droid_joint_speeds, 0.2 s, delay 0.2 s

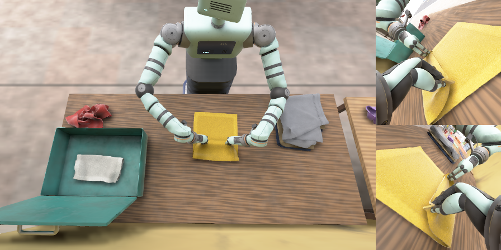R joints 77 43 -64 76 123 -69 -29, 568 -68 43, -2 0 -100, 6 100 0, 1, tips 11 32 106, 18 46 106, 3 45 107. L joints 65 34 -36 70 116 -96 -28, 576 96 44, -2 0 -100, 5 100 0, 0, tips 12 -33 104, 18 -43 105, 4 -44 106. Torso joints 183. Base. Camera 854 -129 1135, -33 -1 -94, -1 100 -1

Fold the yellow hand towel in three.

[-0.02, 0.02, -0.01, 0.06, 0.03, -0.01, 0.06, 1.00, 0.000, 0.000, 0.000, 0.000, 0.000, 0.000, 0.000, 0.000, 0.000, -0.03, 0.02, -0.02, 0.05, 0.05, -0.02, 0.07, 1.00, 0.000, 0.000, 0.000, 0.000, 0.000, 0.000, 0.000, 0.000, 0.000, 0.000, 0.000, 0.000, 0.00]
